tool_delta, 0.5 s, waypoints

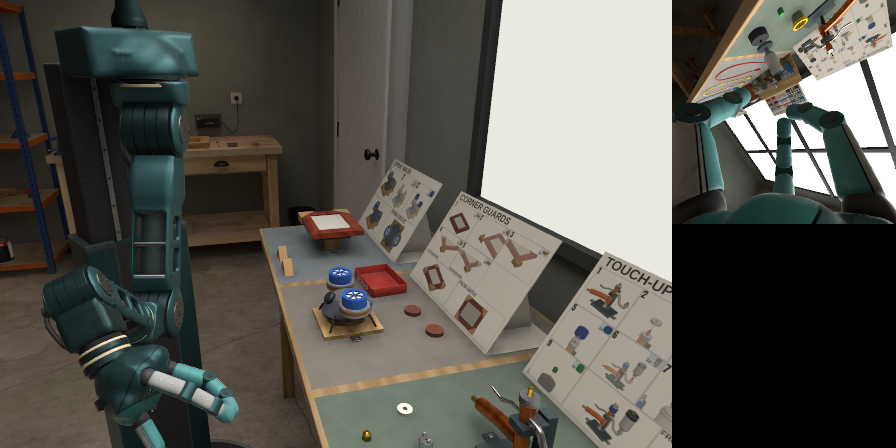R -139 405 443, 94 29 -18, 34 -82 46, 34, tips 0 -52 153, 10 6 152, -10 6 153. Base. Camera 609, 0 33 94, 100 0 0

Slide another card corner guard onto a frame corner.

R501500501t500500500i499499501m500500500 B500500671
